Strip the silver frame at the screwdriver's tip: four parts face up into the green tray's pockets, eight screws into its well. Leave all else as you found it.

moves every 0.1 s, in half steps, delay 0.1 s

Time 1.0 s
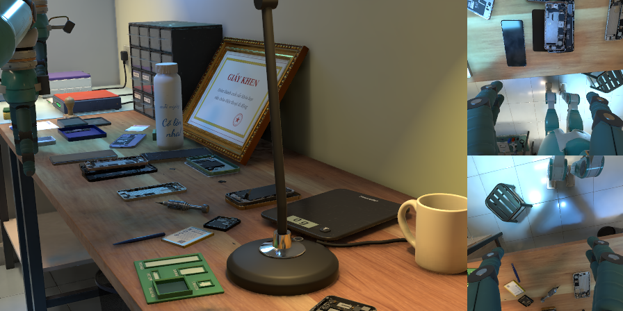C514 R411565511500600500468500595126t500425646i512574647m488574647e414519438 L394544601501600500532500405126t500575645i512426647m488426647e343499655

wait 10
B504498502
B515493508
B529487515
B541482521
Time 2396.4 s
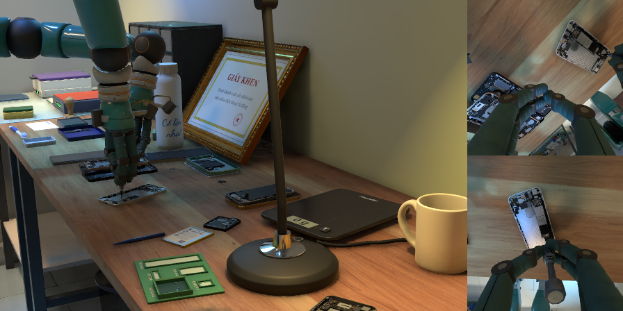C514 R442586547500600500555500416003t500491645i512509646m488513645e437480489 L442583586480595477467471410000t500506645i512496646m488497646e382523619

hold
hold
hold
hold
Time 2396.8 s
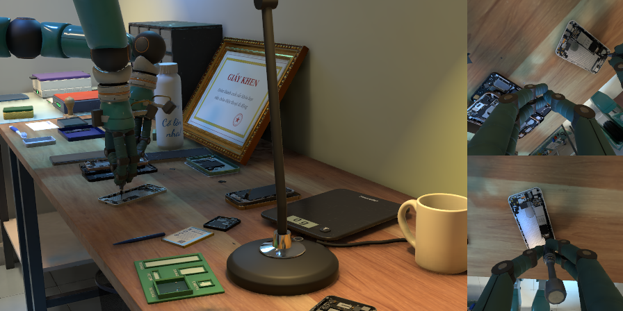C514 R442586547500600500555500416003t500491645i512509646m488513645e437480489 L442583586480595477467471410000t500506645i512496646m488497646e382523619

hold
hold
hold
hold
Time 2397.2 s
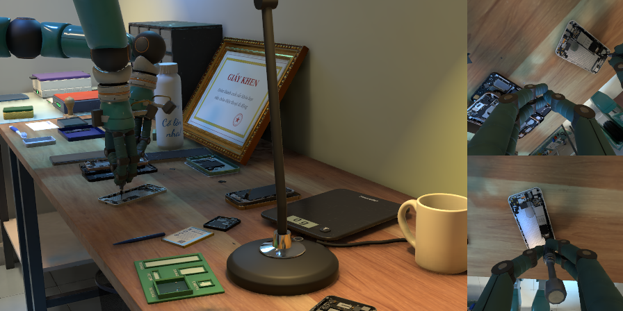C514 R442586547500600500555500416003t500491645i512509646m488513645e437480489 L442583586480595477467471410000t500506645i512496646m488497646e382523619

hold
R500498500
R500494500
Rt500518491i500491497m500480491
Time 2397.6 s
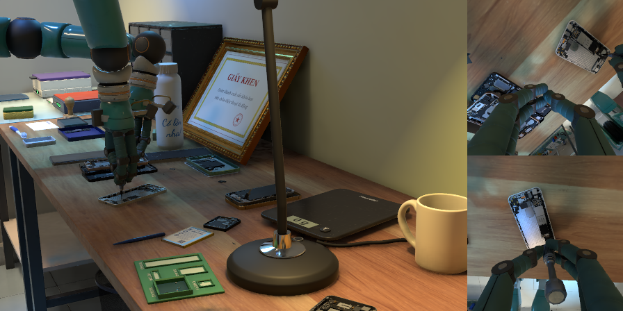C514 R442585547500600499555500416003t500491645i512509646m488513645e437479489 L443583586480595477467471410000t500506645i512496646m488497646e382523619

Rt500514494i500495498m500483493
hold
R500502500t500514493
R500504500
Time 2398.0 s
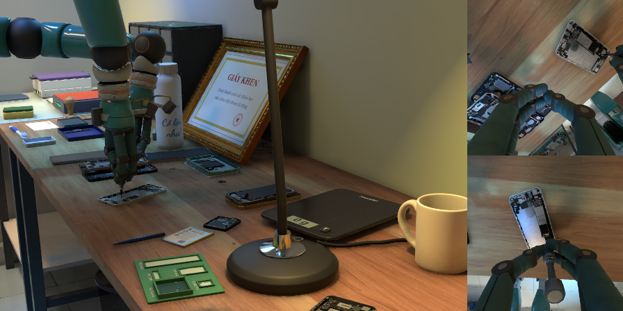C514 R442585547500600500555500416004t500490645i512509646m488513646e437479489 L443583586480595477467471410000t500506645i512496646m488497646e382523619

R500506500
hold
R500504500
Rt500516492i500492497m500481492
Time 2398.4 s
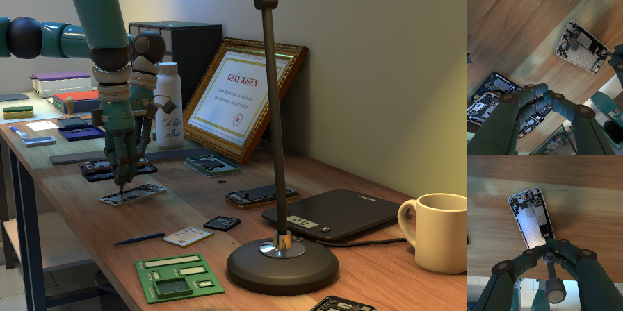C514 R442585547500600500555500416004t500491645i512509646m488513646e437480489 L442583586480595477467471410000t500506645i512496646m488497646e382523619

Rt500515492i500493497m500482492
Rt500517491i500492496m500480491
Rt500520490i500490496m500478490
Rt500521489i500489495
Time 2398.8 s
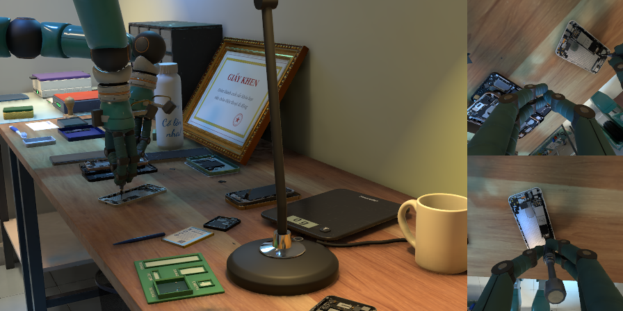C514 R442586547500600500555500416003t500491645i512509646m488513645e437480489 L442583586480595477467471410000t500506645i512496646m488497646e382523619

hold
Rt500520489m500478489
hold
hold
hold
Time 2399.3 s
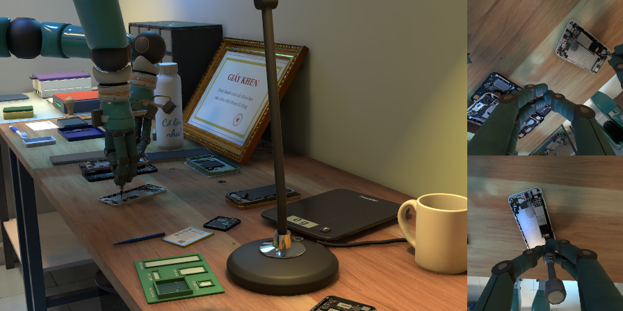C514 R442586547500600500555500416003t500491645i512509646m488513645e437480489 L442583586480595477467471410000t500506645i512496646m488497646e382523619

hold
hold
hold
hold
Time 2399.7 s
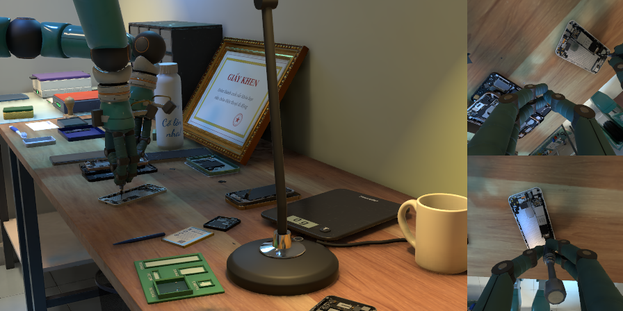C514 R442586547500600500555500416003t500491645i512509646m488513645e437480489 L442583586480595477467471410000t500506645i512496646m488497646e382523619

R500498500
R500494500
Rt500518491i500492497m500480491
R502498500t500514493i500495498m500483493
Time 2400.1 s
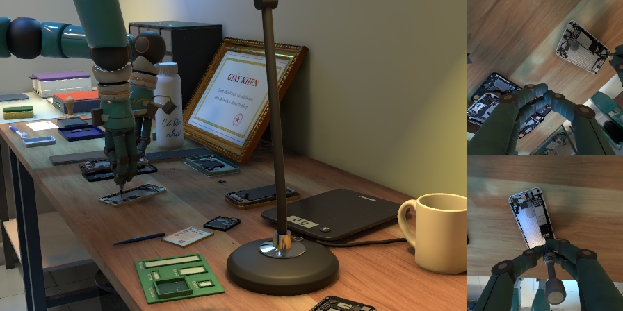C514 R442585547500600500555500416003t500491645i512509646m488513645e437479489 L443583586480595477467471410000t500506645i512496646m488497646e382523619

hold
R500502500
R500504500
R500504500
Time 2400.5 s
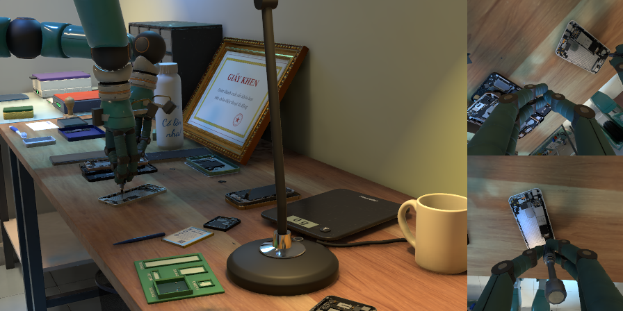C514 R442585547500600500555500416004t500491645i512509646m488513646e437479489 L443583586480595477467471410000t500506645i512496646m488497646e382523619

R500504500
R500504500
hold
Rt500516492i500493497m500481491
